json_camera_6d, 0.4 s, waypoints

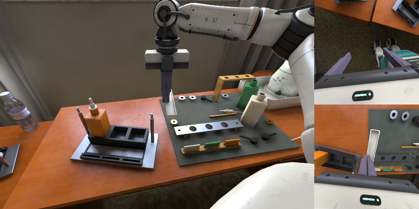R 32 -23 498, 2 82 57, 100 -2 0, 2. L -367 101 -24, 0 79 61, 83 -34 45, 128. Base. Head -34 37. Camera 432, 0 -79 -61
{"right": {"position": [0.032, -0.023, 0.498], "rotation": [-0.008, -0.567, 0.824, 1.000, -0.019, -0.003], "gripper": 0.002}, "left": {"position": [-0.367, 0.101, -0.024], "rotation": [-0.561, -0.504, 0.657, 0.828, -0.341, 0.445], "gripper": 0.128}, "base": [0.000, 0.000, 0.000], "head": [-0.593, 0.652]}

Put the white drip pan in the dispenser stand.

{"right": {"position": [-0.021, -0.001, 0.405], "rotation": [-0.649, -0.401, 0.647, 0.761, -0.361, 0.540], "gripper": 0.000}, "left": {"position": [-0.367, 0.101, -0.024], "rotation": [-0.561, -0.504, 0.657, 0.828, -0.342, 0.444], "gripper": 0.128}, "base": [0.000, 0.000, 0.000], "head": [-0.592, 0.652]}
